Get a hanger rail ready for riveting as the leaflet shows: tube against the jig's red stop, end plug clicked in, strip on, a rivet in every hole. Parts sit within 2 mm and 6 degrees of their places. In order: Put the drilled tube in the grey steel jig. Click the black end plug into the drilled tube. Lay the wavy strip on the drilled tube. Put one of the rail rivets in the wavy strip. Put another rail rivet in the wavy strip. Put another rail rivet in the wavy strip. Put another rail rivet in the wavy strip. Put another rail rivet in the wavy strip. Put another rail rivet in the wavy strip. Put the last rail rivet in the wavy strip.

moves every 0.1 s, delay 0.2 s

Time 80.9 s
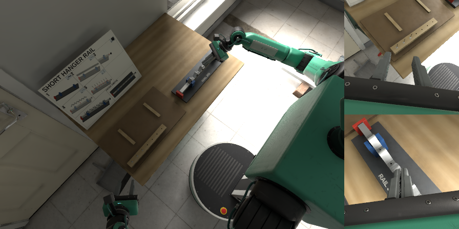C570 R545733410434571476465500594001e667705390 L458704256497568574600500504040e525701158

hold
R501499500500500500513
hold
hold
hold
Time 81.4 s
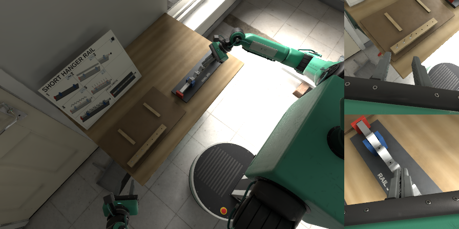C570 R545734410434571476465500594004e667706390 L458704256497568573600500504040e525701158

R500493500
R500481499
R495476490500499500506
R485482475500498500500
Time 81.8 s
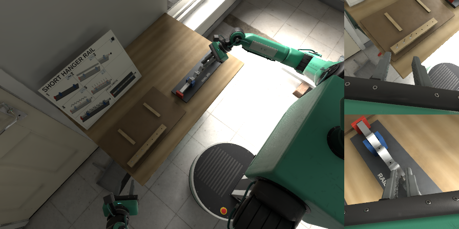C570 R544733410434571476465500594014e667705390 L458704256497568573600500504040e525701158

R475490462500497500500e477512497
R471496456500497500500e472516493
R470498455500497500500e470517492
R471499455500497500500e469516491
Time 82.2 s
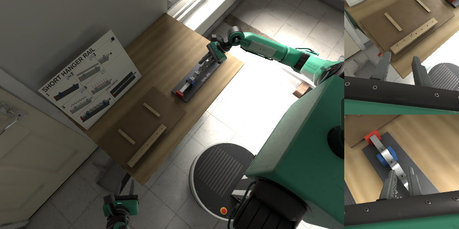C570 R538726401435571474463500593020e662706391 L458704256497568573600500504040e525701158

R472499456500497501500e468515490
R472499456500497501500e467515489
R471499455500497500500e465514488
R471498456500497500500e464512486
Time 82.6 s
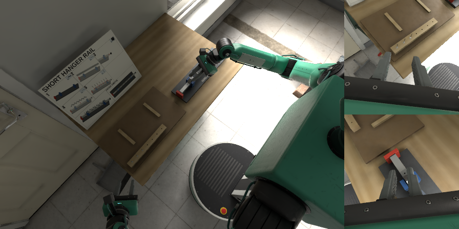C570 R525726381436571471459500591020e649713387 L458704256497568573600500504040e525701158

R472499456500496501500e464511485
R472499457500497501500e464510484
R472499456499497500500e463509482
R471498456499497500500
